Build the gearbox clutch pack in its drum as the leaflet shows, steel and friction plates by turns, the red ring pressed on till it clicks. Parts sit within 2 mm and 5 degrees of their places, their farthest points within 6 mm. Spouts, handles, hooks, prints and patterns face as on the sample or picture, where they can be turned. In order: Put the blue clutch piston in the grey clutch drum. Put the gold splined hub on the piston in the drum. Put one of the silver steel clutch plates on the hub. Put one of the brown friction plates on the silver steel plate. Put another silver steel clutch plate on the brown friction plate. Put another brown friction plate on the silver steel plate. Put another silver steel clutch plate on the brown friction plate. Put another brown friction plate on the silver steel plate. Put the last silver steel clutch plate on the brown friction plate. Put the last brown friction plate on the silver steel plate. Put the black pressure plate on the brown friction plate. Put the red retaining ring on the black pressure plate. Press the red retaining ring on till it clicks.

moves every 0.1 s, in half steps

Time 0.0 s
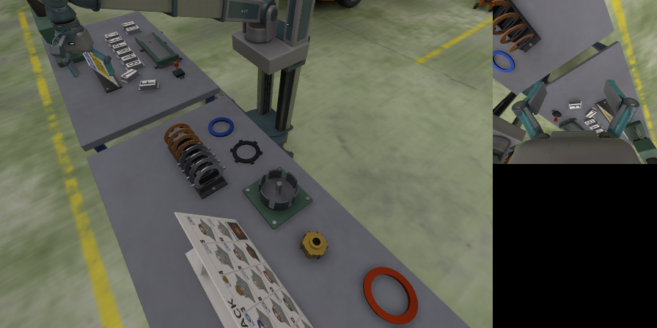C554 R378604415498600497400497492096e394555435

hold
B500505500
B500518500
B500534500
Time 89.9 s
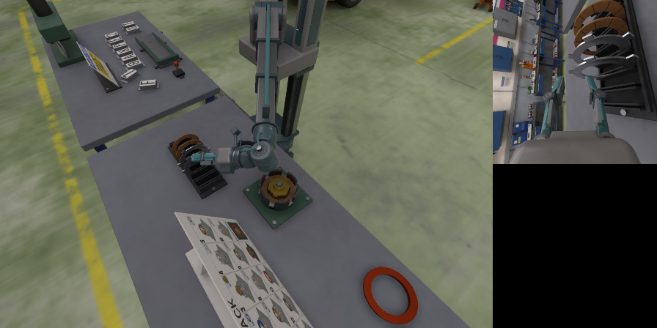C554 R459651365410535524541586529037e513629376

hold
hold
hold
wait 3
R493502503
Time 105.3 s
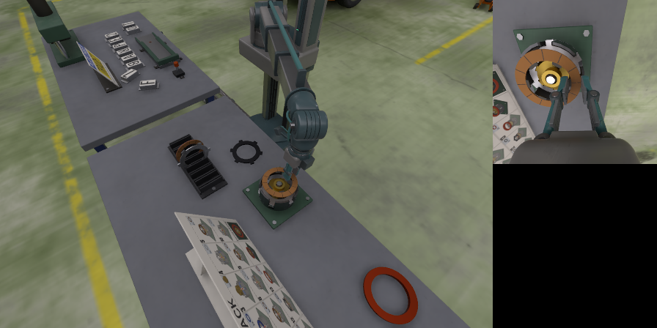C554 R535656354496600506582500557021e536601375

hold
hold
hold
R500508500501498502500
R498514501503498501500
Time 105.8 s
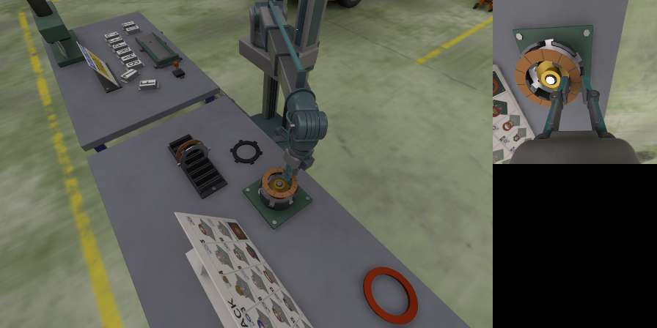C554 R535656354496600506582500558021e536602375

R498520501503496503500
R498520501
R500516500
hold
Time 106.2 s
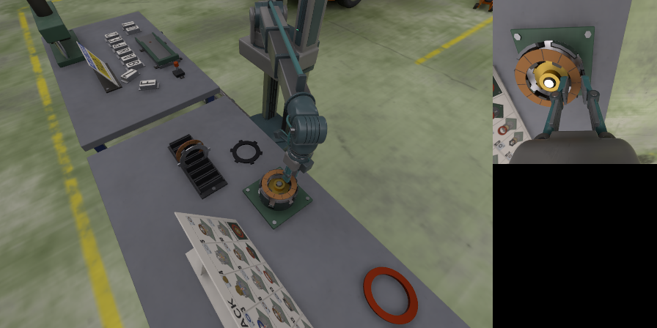C554 R534659354495600507581500559021e536605375

hold
hold
hold
R498500501500500500510
R498500501500500500506
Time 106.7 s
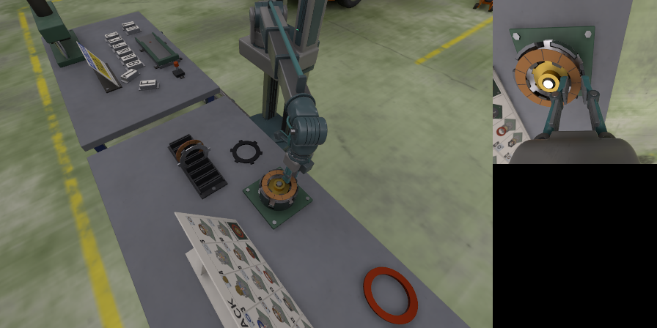C554 R534660354494600507581500559022e536605375

hold
R500500500
R503498501
R506496504
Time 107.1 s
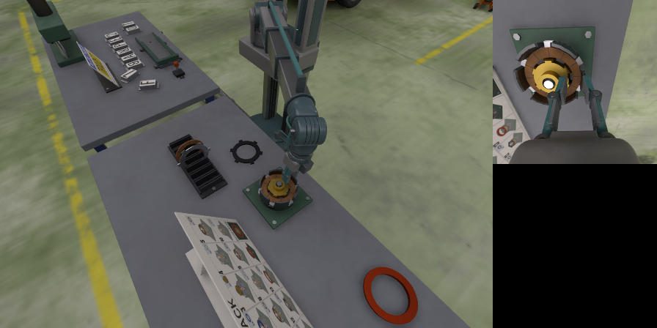C554 R534660354494600507581500559028e536605375

R509494505
hold
hold
R501498502
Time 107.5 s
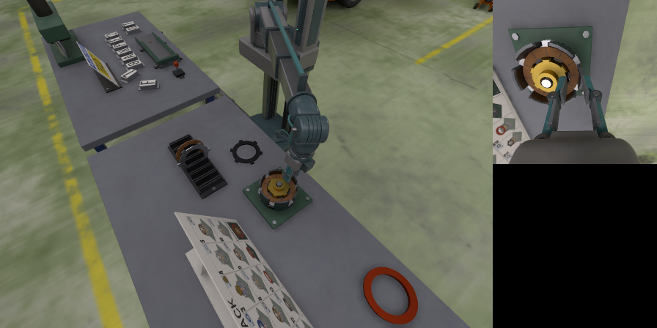C554 R535659354494600507581500559027e537604375

hold
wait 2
R500486500500500500509
R496470500501500502500
R478458504500504509500
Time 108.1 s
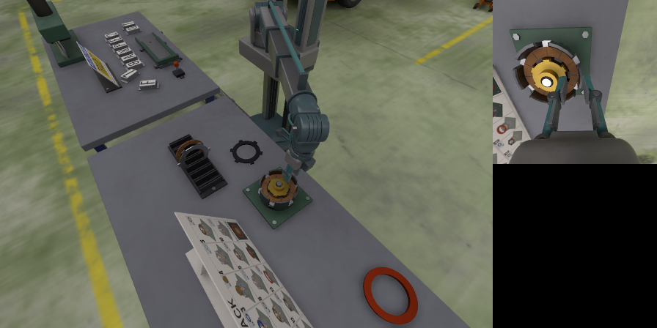C554 R535657354494600507581500559028e537603375

R454458510500506520500
R418468518499512536500
R389478522498516547500
R366486529496518559500
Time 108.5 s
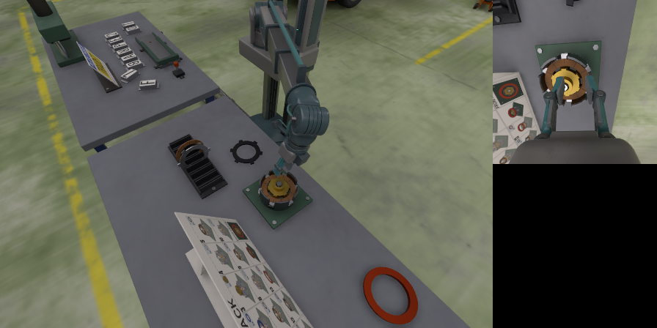C554 R525652357480598507583513555036e535599377

R353490530497520565500
R348492533496522568500
R345490532497522570500
R343490533497522570500
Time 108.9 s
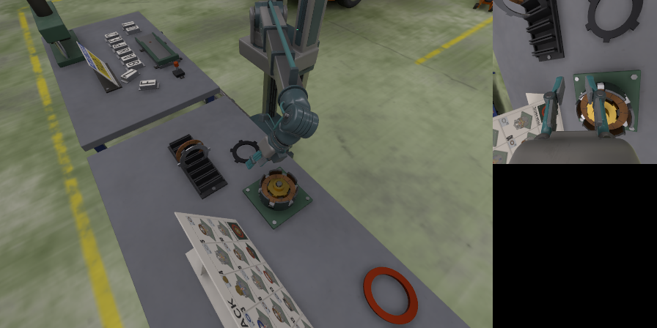C554 R503650361450586510579541545036e531604381

R343490533497522570500
R346490534497522570500
R348488533497522570500
R352490533498520567500
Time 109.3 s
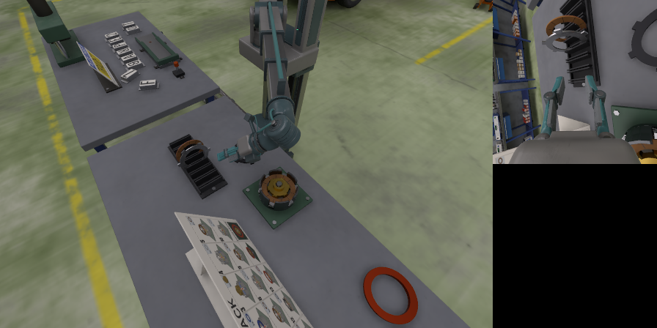C554 R479649366424563516564568536036e523614382

R362492531497518561500
R381504528497516550500
R399514525498512538500
R427524518
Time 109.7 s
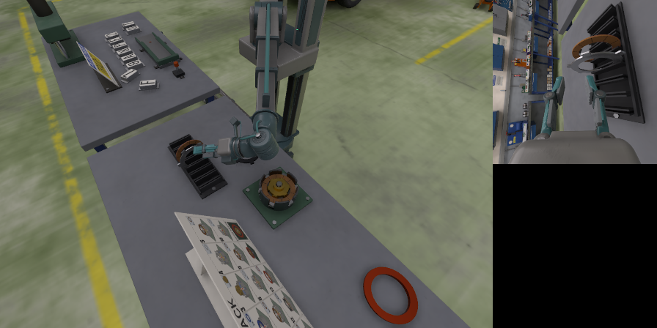C554 R459649371411540523545584530036e512626383

R449524513
R472518506
R486510504499500503500
R494504501
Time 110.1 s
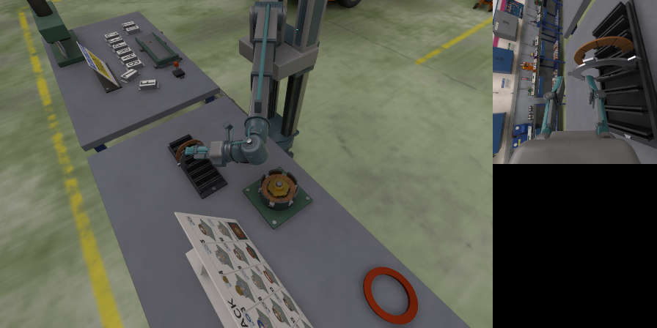C554 R453652372409535524541586529037e507631384

hold
hold
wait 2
R492504502
R485506505
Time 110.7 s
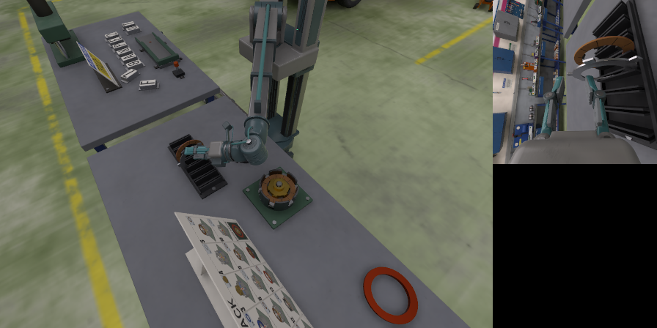C554 R453652372409535524541587529037e507631384

R474510505
R468512508
R470512507502500499500
R474510505
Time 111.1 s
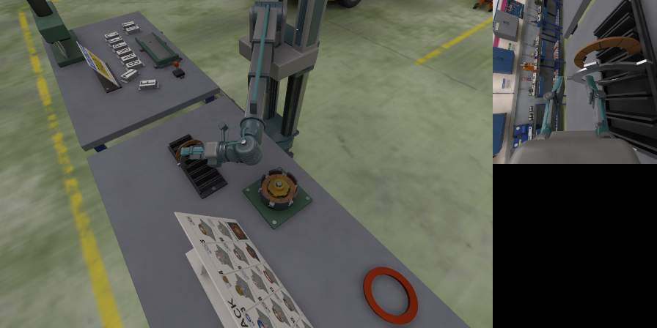C554 R448654373409535524541587529036e503632385

R482506504
R490504502
hold
hold
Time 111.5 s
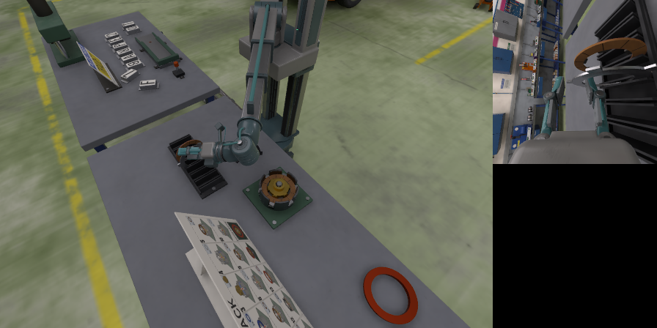C554 R446655374409535524541586529037e501633385

hold
R500500500500500500463
hold
hold
hold
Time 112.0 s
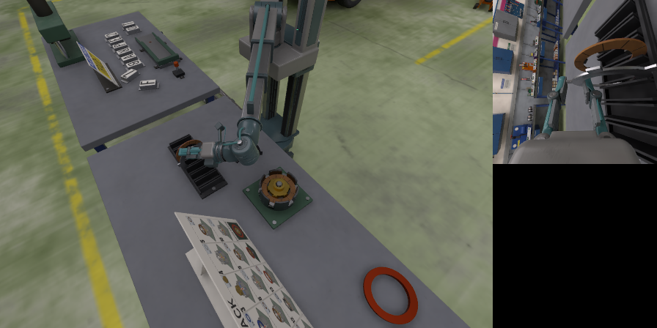C554 R446654374409535524541586529027e501633385

hold
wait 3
R500486500
R500466500
R502438499
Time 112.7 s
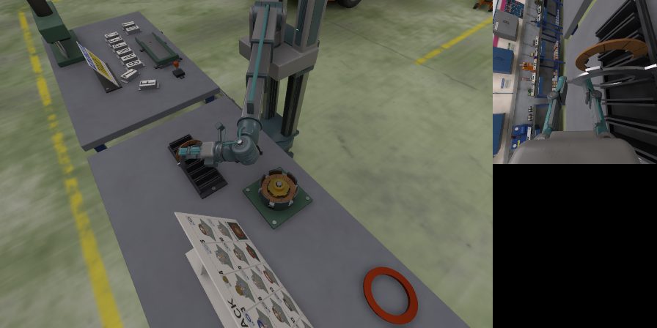C554 R446653374409535524541586529027e501632385

R505418497497500499500
R520424491491496491500
R541444483482494480500
R565468474471488465500
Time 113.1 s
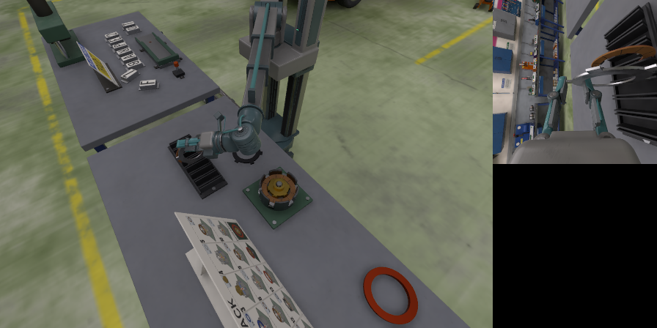C554 R449642373411539522544586527027e503620385

R583486466462484456500
R596496460456482448500
R603502457454480444500
R607506455454480442500
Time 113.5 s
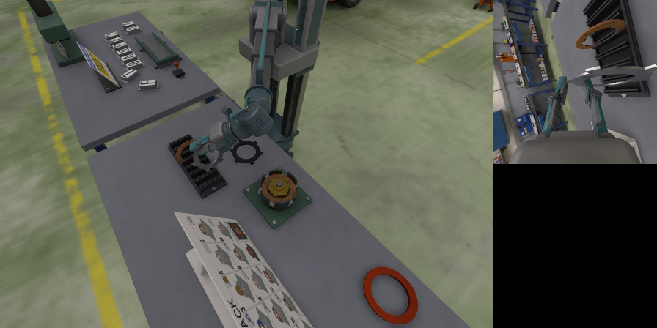C554 R462641367422563503562577514027e508607390

R609508454453480440500
R609512454453480440500
R611516453450480439500
R611520453450480439500
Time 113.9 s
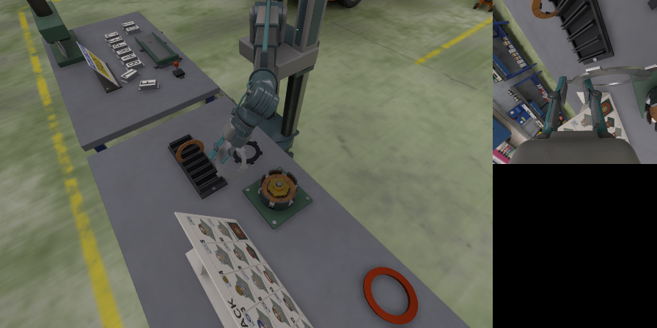C554 R478642360446581478582557505027e511600397

R611524455450480439500
R611526455451480441500
R610530456453480440500
R606530458454480442500
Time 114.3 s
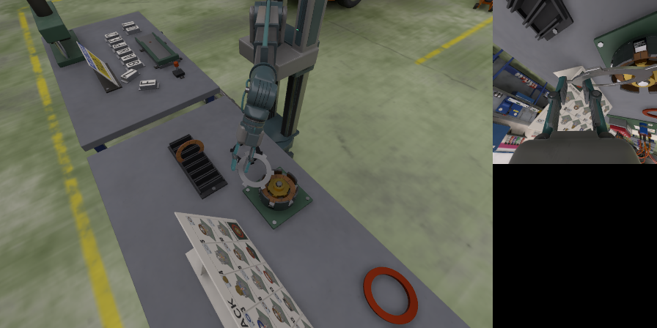C554 R495646353475584452595530503027e512601405

R599532461455482446500
R582536467461484454500
R563544475470488463500
R539548484480492476500
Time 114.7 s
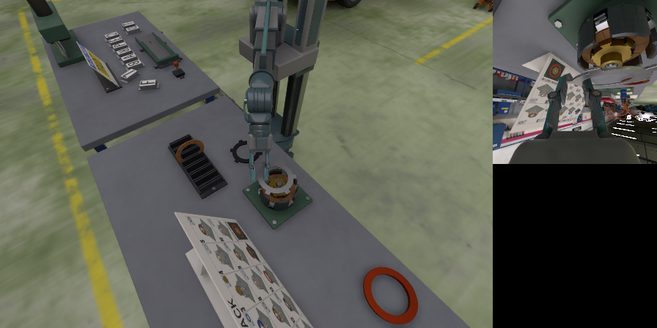C554 R509652348501575434600505508027e511611410

R520544491
R509530496
hold
hold
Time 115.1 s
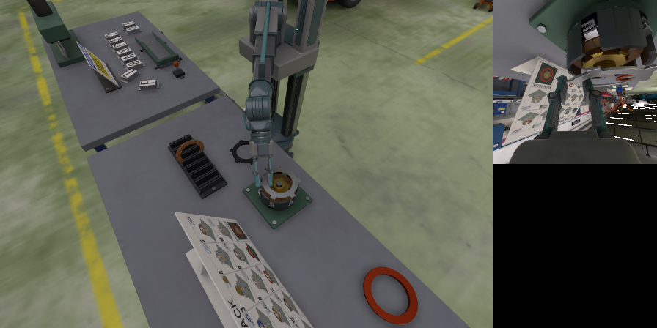C554 R512657347506572431600500510027e511617411

hold
hold
R498510501
R498518501
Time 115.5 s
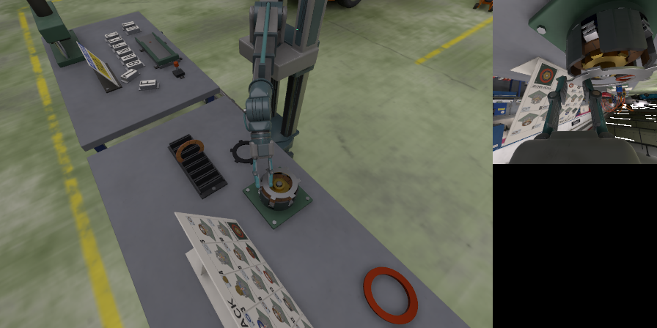C554 R512658347506572431600500510027e511617411

R498522501
R498522501
R498514501501500497500
hold
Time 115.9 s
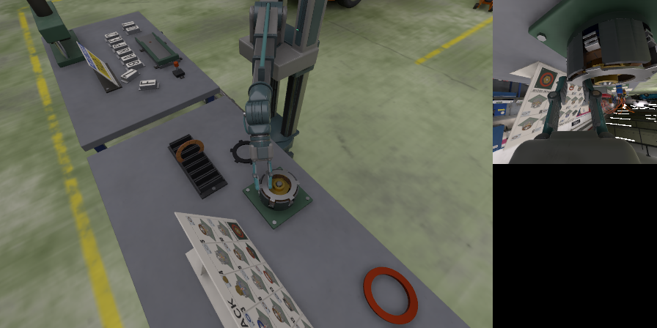C554 R512661347507572431600500510027e510620411

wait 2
R500500500500500500500
hold
R500500500500500500510
R502500499500500500506
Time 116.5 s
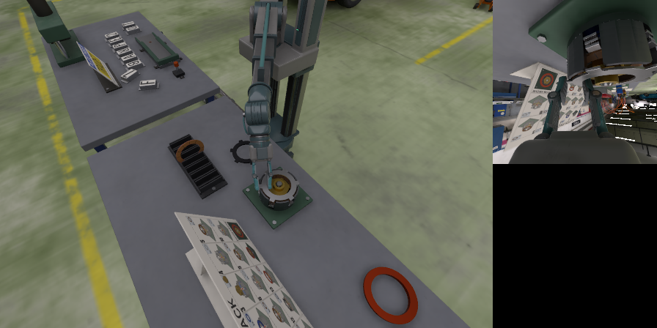C554 R512661347507572431600500510028e510620411

hold
hold
hold
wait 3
R498484501
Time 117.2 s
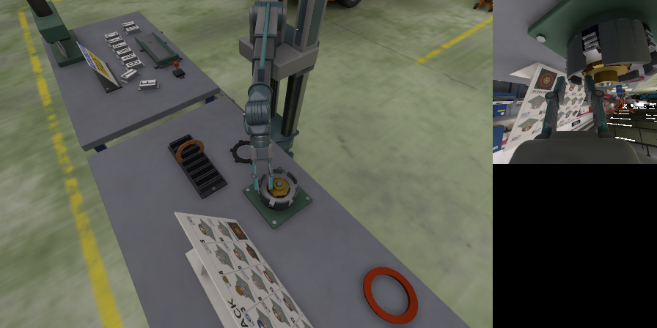C554 R512661346507572431600500510033e510620411

R495466504499500498500
R482442519497500493500
R467424537494498483500
R447416562492496473500
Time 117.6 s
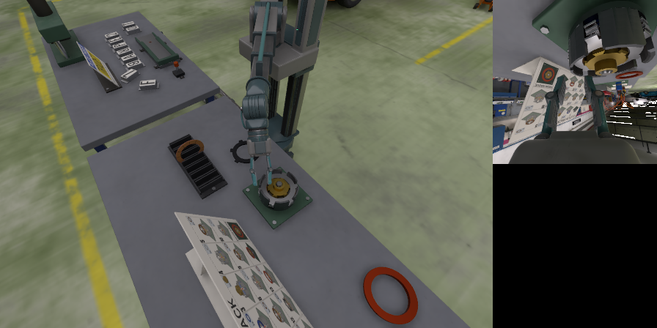C554 R510655349509571430599497510033e507615413

R433412579489496466500
R423412591486494460500
R420412594485494458500
R416414596486494456500
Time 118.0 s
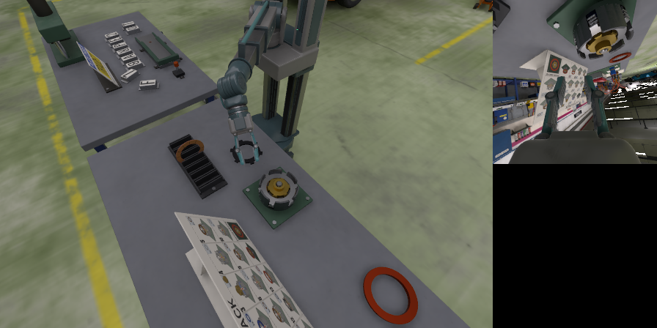C554 R499641361524564427597478513033e491607427

R412420596485494454500
R404432597485494452500
R396450599485494452500
R389476598484494450500
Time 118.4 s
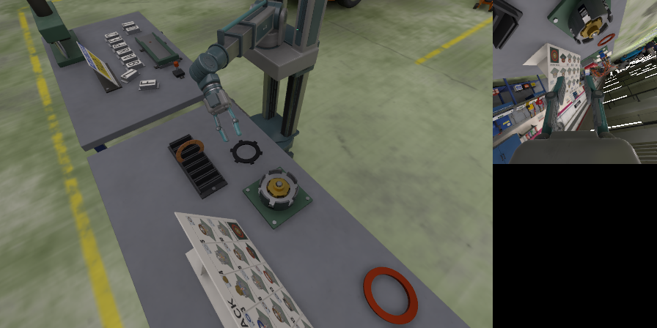C554 R485630376540550423588457518033e472605443

R384500593484494450500
R384528582485494452500
R384550573485494454500
R386572563487496458500
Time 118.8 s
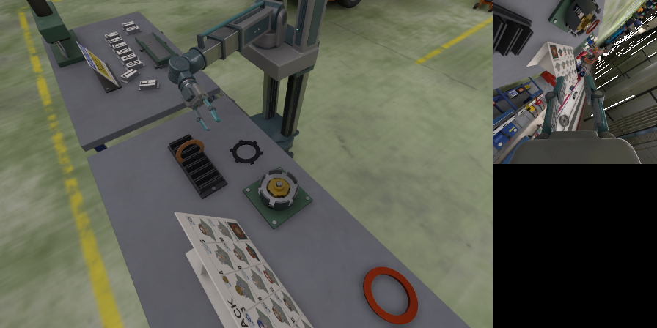C554 R467632390553531422574437525033e451616455

R390586557488496459500
R394594551487496462500
R400594546489496466500
R418588533490496469500
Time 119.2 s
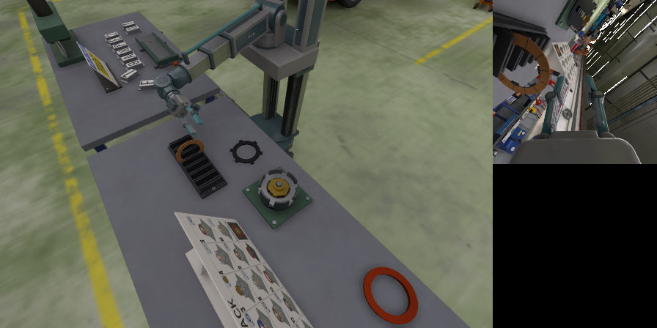C554 R451646398560514421559425531033e433635461

R442580518494498477500
R472562502495498485500
R493544490
R503524488
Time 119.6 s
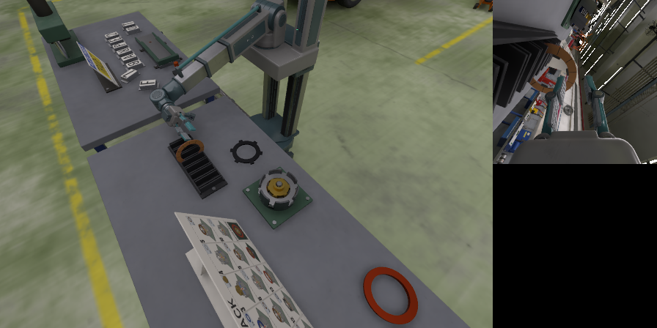C554 R444656400562505422550421535033e425649462

hold
hold
hold
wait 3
R506500493
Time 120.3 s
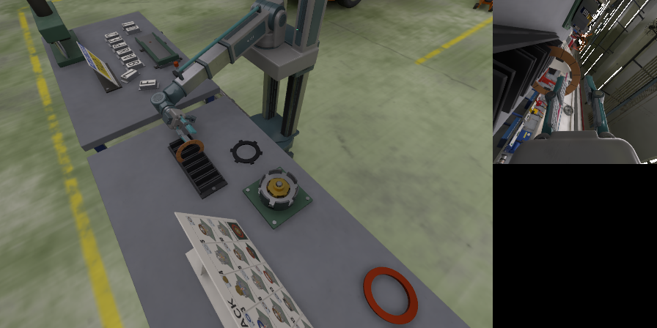C554 R444658399562505422550421535033e426650461

R511500486
R519500478502498499500
R522502472
R521502475503496501500
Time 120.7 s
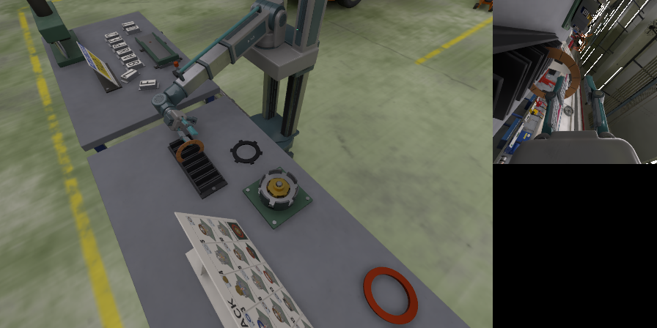C554 R446658396563505422549420535033e427650458

R519502478
R511500486
hold
R503500497
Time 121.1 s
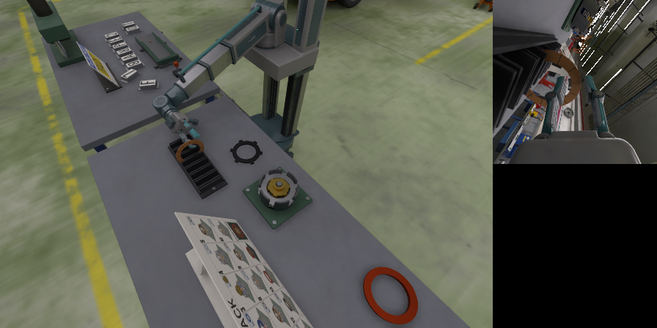C554 R449658393564506423549420535033e429650455

hold
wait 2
R500500500500500500467
hold
hold
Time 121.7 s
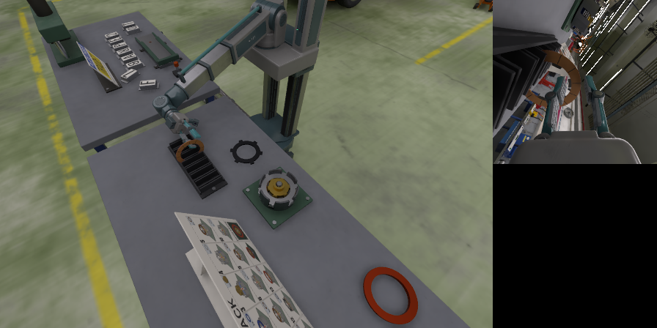C554 R449658393564506423549420535031e429650455

hold
hold
hold
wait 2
R500484500
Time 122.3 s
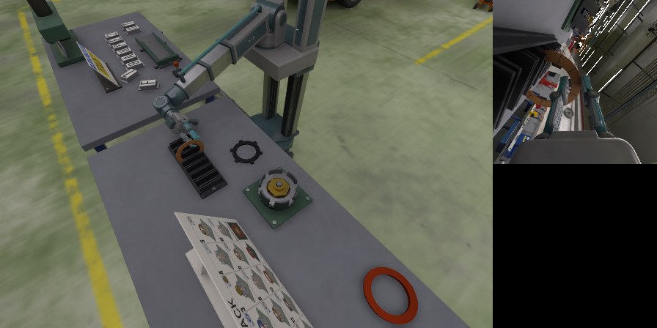C554 R449658393564506423549420535021e429650455

R500466500
R502438499
R505420497501500502500
R523424487508502507500
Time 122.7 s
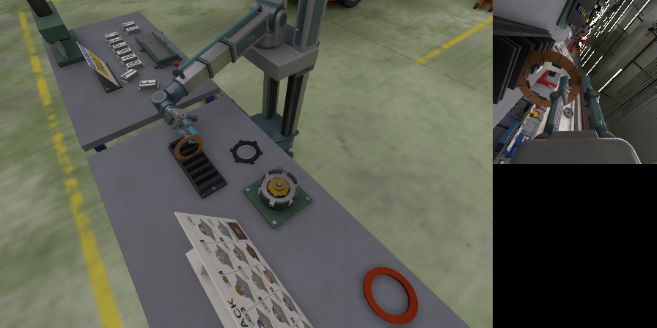C554 R449651393564506423550420534021e429644455

R545442473518502511500
R576466454531504519500
R600484441542504525500
R616494431550504532500
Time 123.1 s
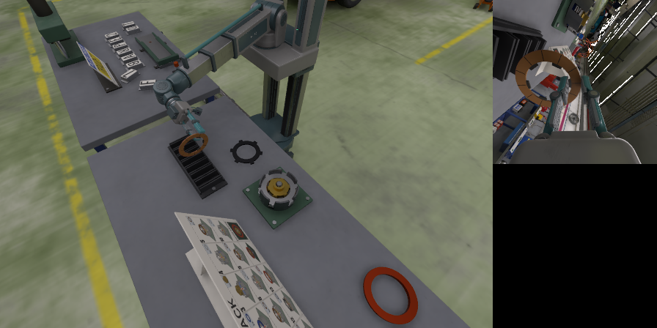C554 R458644387562522424556421523021e438630450

R623498428553506535500
R627498426554506537500
R629500425554506537500
R629502425556506536500
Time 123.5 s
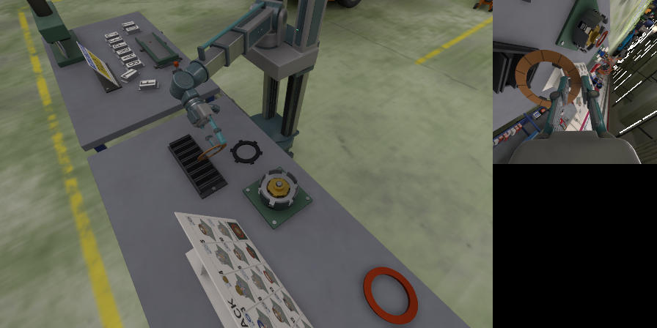C554 R477644376553553434571429500021e459615436

R628504424556506536500
R627508426556506536500
R627508426556506536500
R627512426556504536500
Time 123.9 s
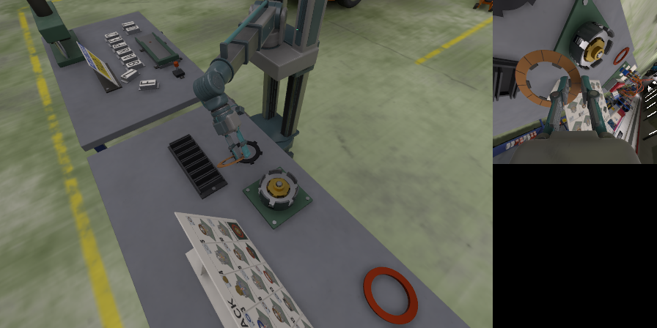C554 R497645364539579453582447479021e482603415

R627512426556504536500
R627514426556504536500
R627514426556506536500
R622514430553506535500
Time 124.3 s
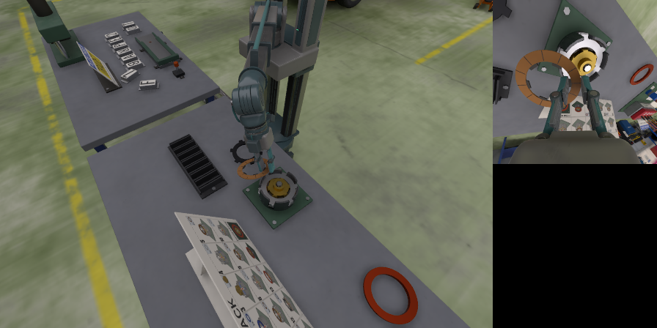C554 R516647353521595479589472464021e507597390

R615516434550506532500
R597524447541504527500
R576534459532502521500
R547540474521502512500
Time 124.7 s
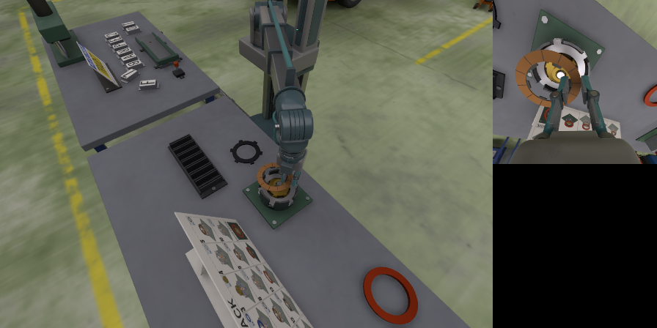C554 R532651344506600502591496458021e529597368

R525540486
hold
R504514498
hold
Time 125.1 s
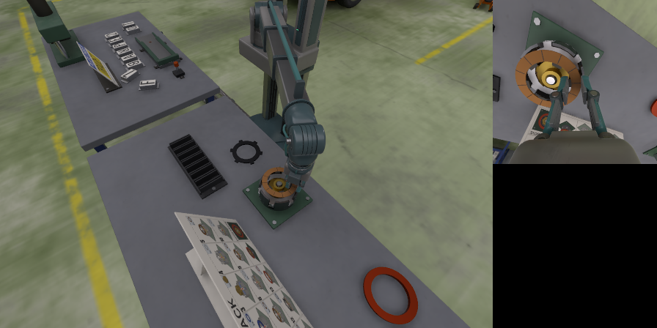C554 R535656342503600507591500457021e533601363

hold
hold
hold
R498508501501498502500
R498516501503498501500
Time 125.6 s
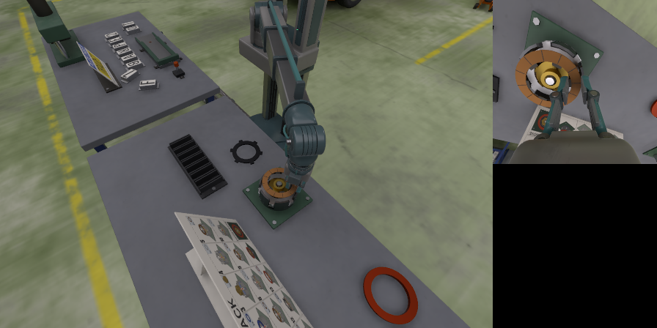C554 R536656342503600507591500458021e533602363

R498522501
R498522501504498498500
R500516500502498499500
hold
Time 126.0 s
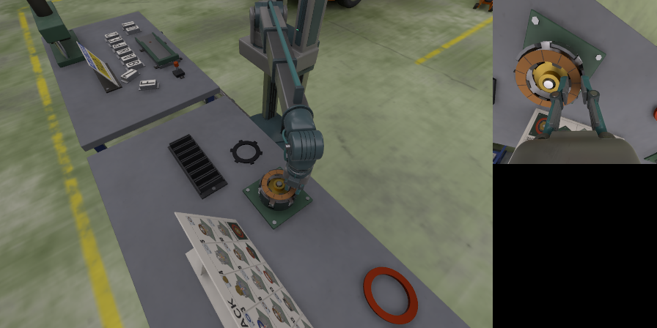C554 R535660342503600508591500459021e533605363

hold
R500500500
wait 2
R500500500500500500510
R500500500500500500506
hold
